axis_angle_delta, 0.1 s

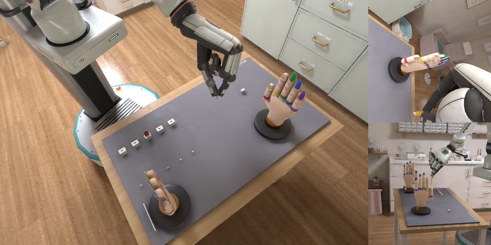R 704 67 942, 31 -42 -86, 85 53 5, 0, tips 22 59 176, 23 76 178, 9 64 89, -14 60 80, -31 60 72. Base. Camera 885 -257 1373, -38 37 -85, 79 61 -8

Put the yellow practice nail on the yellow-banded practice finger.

position: 3.2 3.6 2.2; rotation: 0.04 -0.10 0.99 9.6; thumb: 0.2 1.6 -0.6; index: 0.3 -1.6 -0.6; middle: 0.0 0.0 0.0; ring: -0.1 0.0 0.1; little: 0.1 0.0 0.0
base: 0.0 0.0 0.0
